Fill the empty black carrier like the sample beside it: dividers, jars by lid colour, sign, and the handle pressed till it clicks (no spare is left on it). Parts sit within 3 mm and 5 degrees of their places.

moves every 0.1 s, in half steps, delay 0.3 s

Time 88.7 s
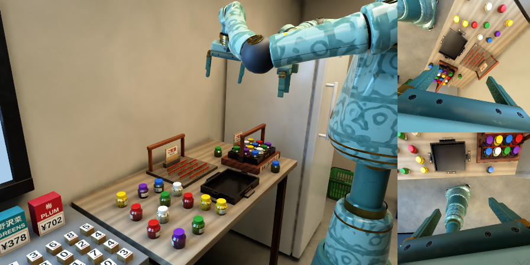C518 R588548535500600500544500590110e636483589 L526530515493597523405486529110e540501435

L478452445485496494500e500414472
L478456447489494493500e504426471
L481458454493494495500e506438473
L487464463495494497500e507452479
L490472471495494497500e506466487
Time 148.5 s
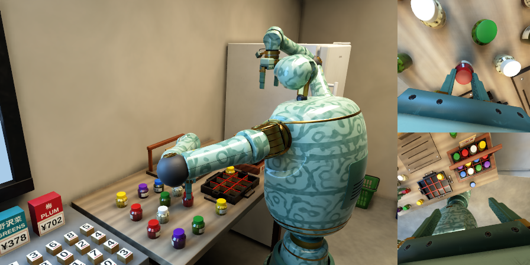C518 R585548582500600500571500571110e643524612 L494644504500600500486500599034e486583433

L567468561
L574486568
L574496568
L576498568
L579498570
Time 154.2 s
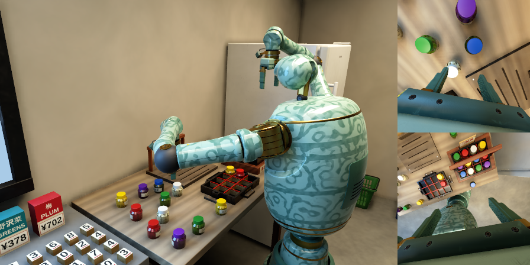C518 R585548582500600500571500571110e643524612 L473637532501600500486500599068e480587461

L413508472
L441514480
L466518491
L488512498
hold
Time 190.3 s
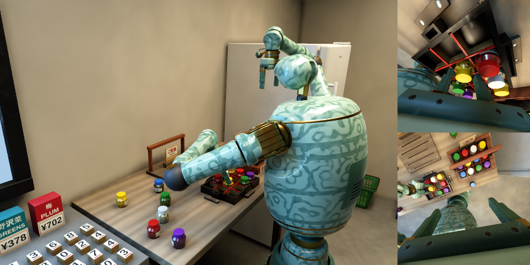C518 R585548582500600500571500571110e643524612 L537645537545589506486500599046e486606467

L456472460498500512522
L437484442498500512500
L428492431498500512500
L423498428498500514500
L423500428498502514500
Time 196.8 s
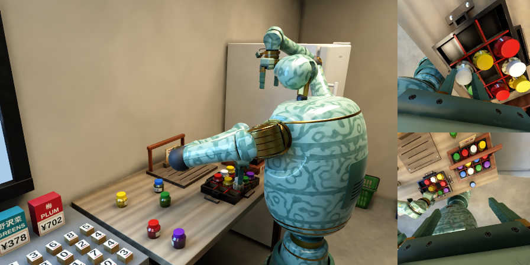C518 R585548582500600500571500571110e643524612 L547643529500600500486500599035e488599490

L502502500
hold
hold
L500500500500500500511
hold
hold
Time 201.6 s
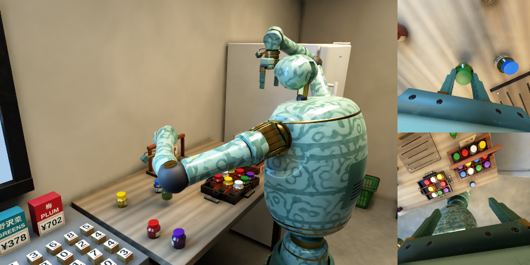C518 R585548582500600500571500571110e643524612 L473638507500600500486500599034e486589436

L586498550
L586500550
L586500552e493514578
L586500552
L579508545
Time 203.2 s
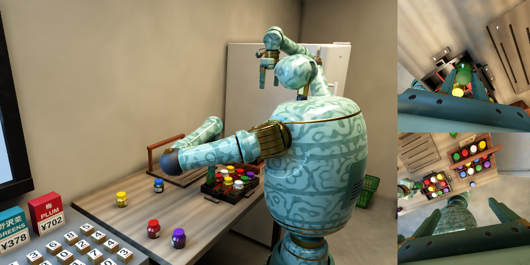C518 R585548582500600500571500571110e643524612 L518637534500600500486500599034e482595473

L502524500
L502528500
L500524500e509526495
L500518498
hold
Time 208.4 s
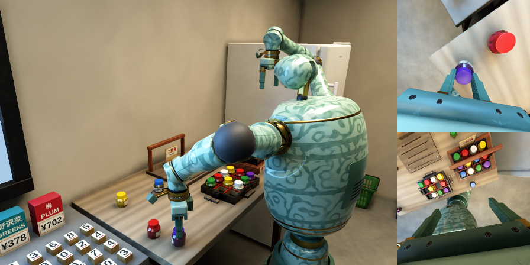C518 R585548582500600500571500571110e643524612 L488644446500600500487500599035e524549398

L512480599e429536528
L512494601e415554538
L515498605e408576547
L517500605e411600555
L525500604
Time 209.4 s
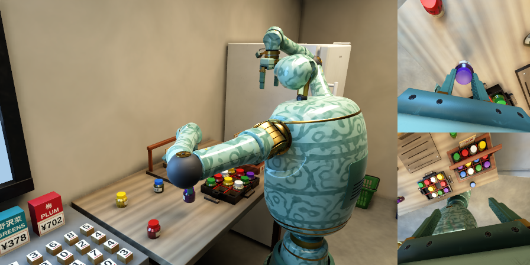C518 R585548582500600500571500571110e643524612 L496631491500600500487501599035e493579419

L577500574
L577502572
L572508565502500498500
L563516558
L542522537
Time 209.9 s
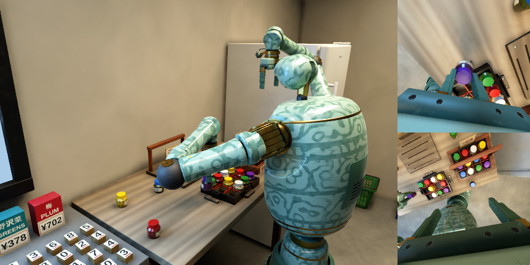C518 R585548582500600500571500571110e643524612 L515631514499600499486500599035e483595452

L521524517
L507516505
hold
hold
L502506498
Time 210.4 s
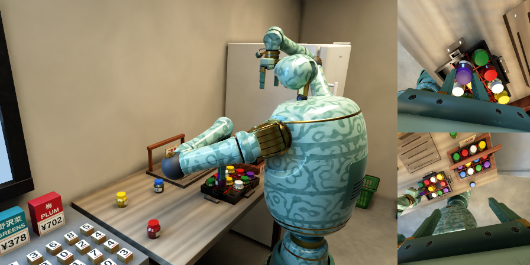C518 R585548582500600500571500571110e643524612 L528636526500600500486500599035e484599473

L502512498
L502516498
L500518498
L500524500e511526494
L500528500e513530494
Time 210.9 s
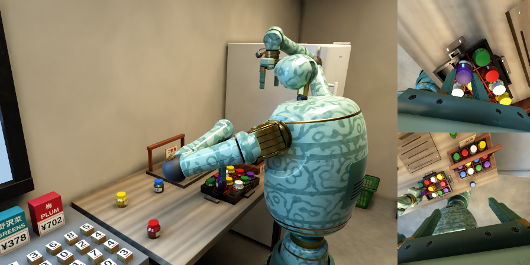C518 R585548582500600500571500571110e643524612 L529638526500600500486500599035e484601472

L500524500e511524494
L502518498e509516495
L502510498e506508497
Le504502499
hold
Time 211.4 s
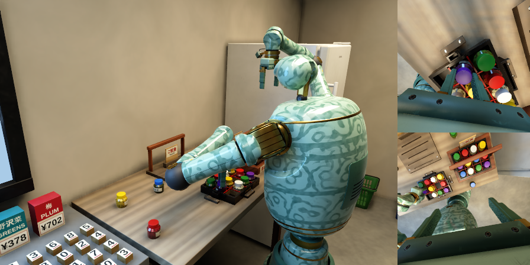C518 R585548582500600500571500571110e643524612 L529645526500600500486500599035e487608470

hold
L500502500498500500512
hold
L500500500
hold
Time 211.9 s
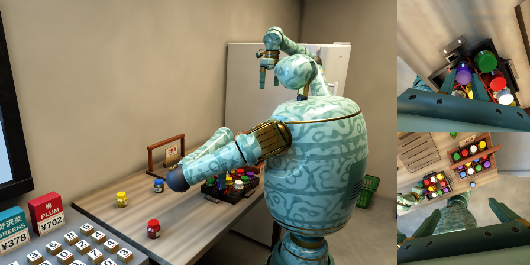C518 R585548582500600500571500571110e643524612 L529646526500600500486500599034e487609470

L502496500
L500484500
L498472498
L484464500501506496500
L464462503501512492522
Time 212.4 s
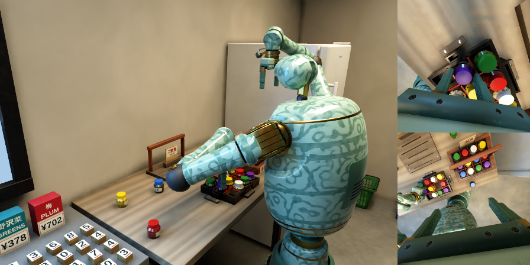C518 R585548582500600500571500571110e643524612 L529646526500600499486501599046e487608470

L436472507499514492500
L414484508499514492500e499498464
L404494509499514492500e503508467
L402498510499514492500e503506479
L402500510499514492500e501504490
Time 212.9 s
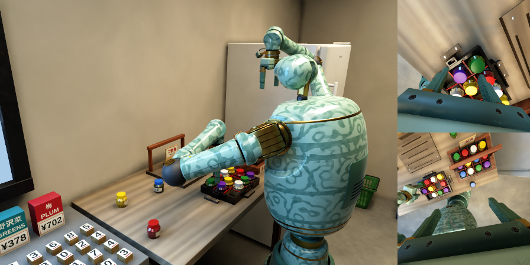C518 R585548582500600500571500571110e643524612 L521638527504600499493501600068e484602467

L400500510501514492500
L402500510501514492500e495488507
L404498509499514494500
L405498511499514494500
L405500511501514494500e495484533
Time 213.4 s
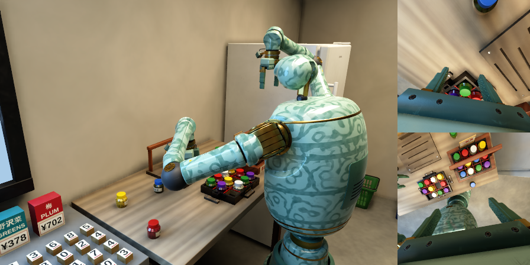C518 R585548582500600500571500571110e643524612 L494637530514599497507502600068e485603462

L409506511501514494500e493480539
L418510507499514494500e496480545
L444514506499514494500e502490540
L472516504499512496500
L490512501500508498500
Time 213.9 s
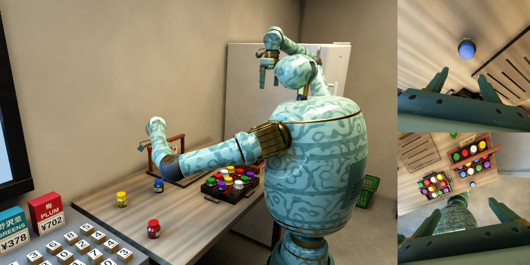C518 R585548582500600500571500571110e643524612 L468637533522598495521500598068e483598470

hold
hold
hold
hold
L502518500500500502500
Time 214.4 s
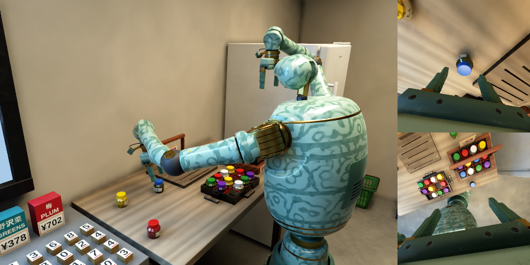C518 R585548582500600500571500571110e643524612 L459641533526596493529500596068e483597477

L502536500
L502532500
L502518500500500500460
hold
L502500500
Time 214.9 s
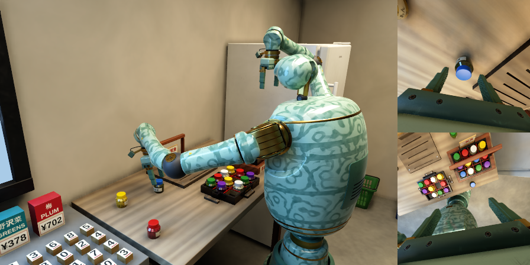C518 R585548582500600500571500571110e643524612 L460646534525597493529500596068e484600477

L500500500
L500498500
L500486500
L502468500500500500492
L504442499
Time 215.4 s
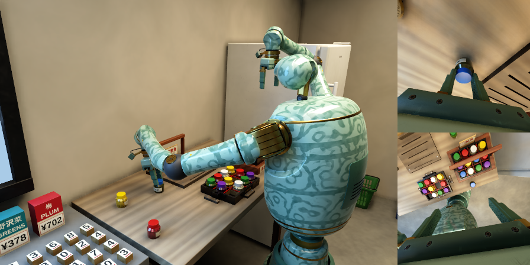C518 R585548582500600500571500571110e643524612 L460647534525597493529500596034e485601477

L508420497e480442487
L527416494e478434473
L553424488e482438458
L578450483e489460451
L596476480
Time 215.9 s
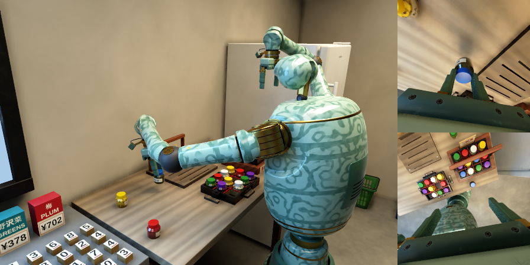C518 R585548582500600500571500571110e643524612 L461633533524597493529500596034e482593475

L604490479
L602496480
L606500479
L606500479
L606500479
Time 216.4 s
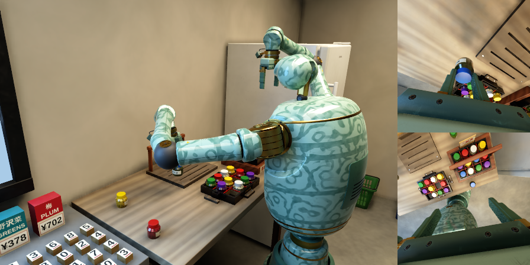C518 R585548582500600500571500571110e643524612 L484624529524597493529500596034e479585463

L604498479
L604498479
L604500481
L604506481
L598516482
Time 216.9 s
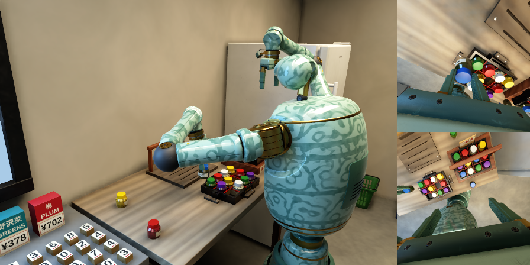C518 R585548582500600500571500571110e643524612 L512624523524597493529500596034e480584459

L579536485
L555552490e511552519
L531548494
L512534498
L504516499500500500500
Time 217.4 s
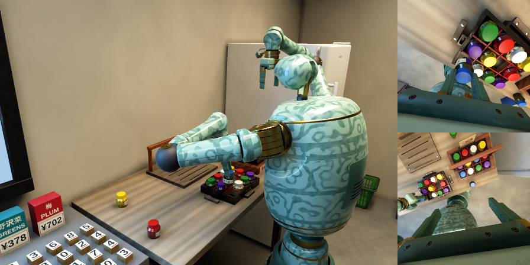C518 R585548582500600500571500571110e643524612 L537630519524597492529500596034e480588466

hold
L500500500
hold
hold
L500506500
L500512500
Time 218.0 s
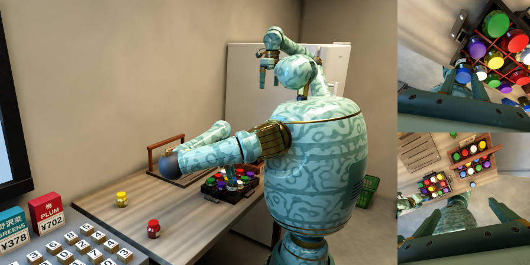C518 R585548582500600500571500571110e643524612 L539636518525597492529500596034e482595467

L500516498
L500518498
L502524500
L502528500
L500524500
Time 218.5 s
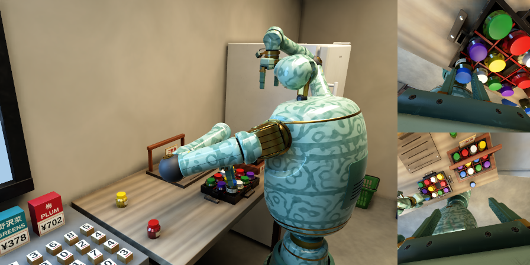C518 R585548582500600500571500571110e643524612 L539639518525597492529500596034e482597466

L500516500
L500510500
hold
hold
hold
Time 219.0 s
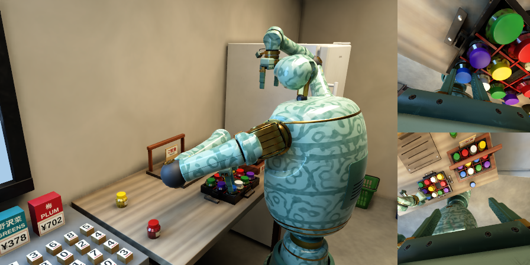C518 R585548582500600500571500571110e643524612 L539645518525597492529500596034e484602464

L500502500500500502512
hold
L502500500500500500500
hold
L500490500
L500478500
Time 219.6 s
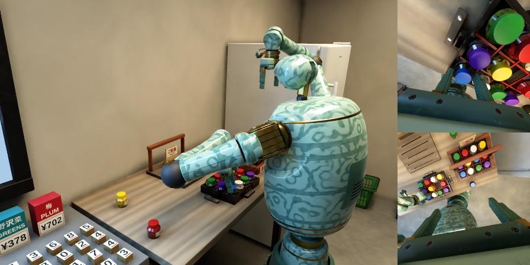C518 R585548582500600500571500571110e643524612 L539646518524597492529500596046e484602464

L500462500
L500448500
L500446500
L502456500500500498500
L502474500
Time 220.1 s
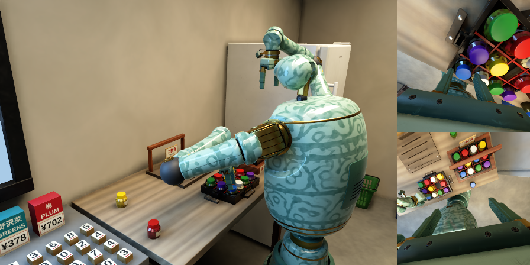C518 R585548582500600500571500571110e643524612 L539641518525597492529500596046e483599466

hold
L500498498
hold
hold
B500501496
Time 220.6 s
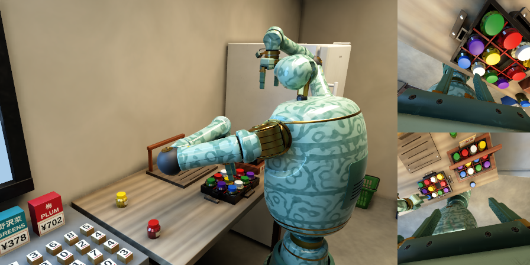C518 R585548582500600500571500571110e643524612 L539632519525596492529500596046e481592467

B499504484
B499508468
B498511454
B498514442
B498516435
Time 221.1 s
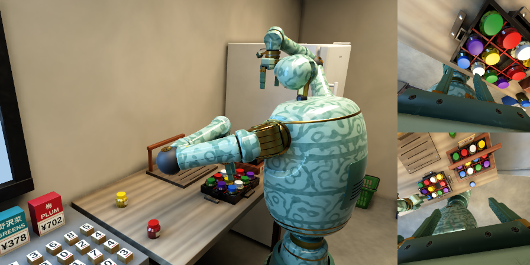C518 R586548582500600500572500569110e645524611 L539632519525596492531500595046e480592469

B498517434
B498516436
B498514444
B498511454
B499508468
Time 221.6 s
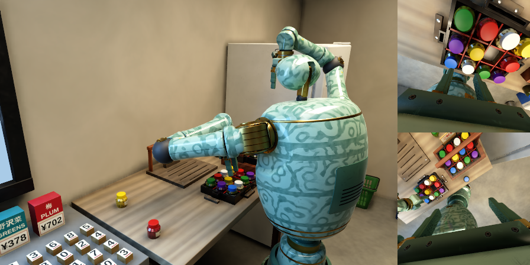C518 R601548580500600500585500552110e665524595 L542632529523596487551500586046e473592493

B500503486
hold
hold
hold
hold
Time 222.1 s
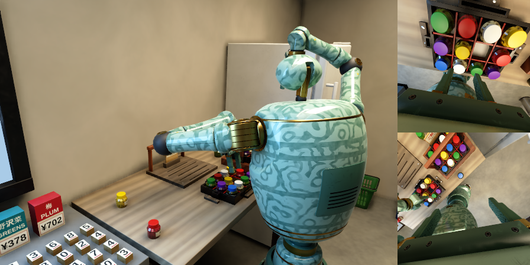C518 R611547576500600500592500539110e676524582 L544632535521596483563500577046e471592510

hold
hold
L512500510503494504522
L525504523503490508500
L548506542503488508500
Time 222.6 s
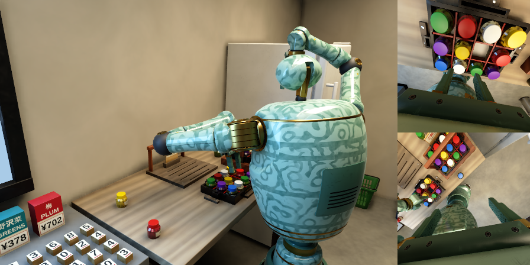C518 R611548577500600500592500539110e676524583 L544632535521596483563500578046e471592510

L567508557505488507500
L578510568505488507500
L583510571505486507500e581504590
L583510573505486507500e588504580
L583510573505488507500e589500570
